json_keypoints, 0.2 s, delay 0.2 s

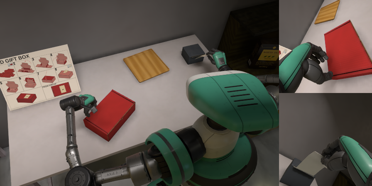R 538 -465 169, 85 -18 -49, 48 -8 87, 0, tips 15 42 123, 22 52 125, 4 54 125, -12 47 120, -27 50 109. L 510 329 166, -1 0 -100, -65 76 0, 36, tips 15 -21 124, 21 -72 125, 4 -73 125, -12 -73 122, -28 -75 109. Base. Camera -195 464 1174, 53 -32 -78, -50 -87 1
{"right": {"points": [435.2, -443.3, 228.0, 532.8, -464.1, 160.6, 542.4, -465.8, 178.0], "thumb": [15.1, 42.2, 123.1], "index": [21.6, 52.3, 124.7], "middle": [3.8, 53.6, 124.5], "ring": [-11.8, 47.5, 120.3], "little": [-27.1, 50.2, 109.3]}, "left": {"points": [510.9, 329.1, 285.8, 492.0, 350.6, 165.9, 528.5, 308.1, 165.6], "thumb": [14.9, -21.3, 124.2], "index": [20.7, -72.1, 125.0], "middle": [3.8, -72.6, 125.4], "ring": [-12.3, -73.3, 122.0], "little": [-27.6, -75.3, 109.0]}, "base": [0.0, 0.0, 0.000]}

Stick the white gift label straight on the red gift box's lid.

{"right": {"points": [418.4, -440.2, 246.9, 516.1, -460.7, 179.5, 525.8, -462.4, 197.1], "thumb": [17.1, 56.9, 117.1], "index": [20.3, 41.9, 120.4], "middle": [4.2, 48.5, 122.0], "ring": [-11.7, 47.2, 120.1], "little": [-27.2, 50.2, 109.3]}, "left": {"points": [511.0, 329.1, 285.8, 491.9, 350.7, 165.9, 528.7, 308.0, 165.6], "thumb": [15.0, -21.0, 124.2], "index": [20.7, -71.4, 125.0], "middle": [3.8, -72.2, 125.9], "ring": [-12.3, -73.2, 122.0], "little": [-27.6, -75.2, 109.0]}, "base": [-0.1, 0.0, 0.000]}
